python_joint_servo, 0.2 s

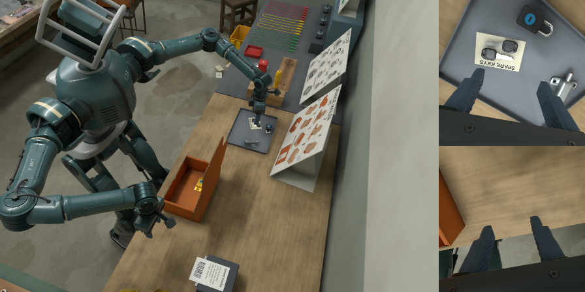R joints 104 57 -111 107 -84 79 -141, 442 -272 135, -1 1 -100, 15 -99 -1, 48. L joints 94 60 -109 75 96 -77 46, 505 437 82, -2 1 -100, 53 -85 -2, 69. Torso joints 382. Base. Camera 804 -584 1100, -27 58 -77, 88 47 5
right.servo_j([1.823, 0.995, -1.937, 1.860, -1.467, 1.387, -2.463])
right.gripper.move(0.048)
left.servo_j([1.640, 1.045, -1.901, 1.315, 1.667, -1.339, 0.807])
left.gripper.move(0.069)
torso.move(0.382)
base.move(0.000, 0.000, 0.000)

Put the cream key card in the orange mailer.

left.servo_j([1.611, 1.028, -1.884, 1.204, 1.680, -1.330, 0.740])
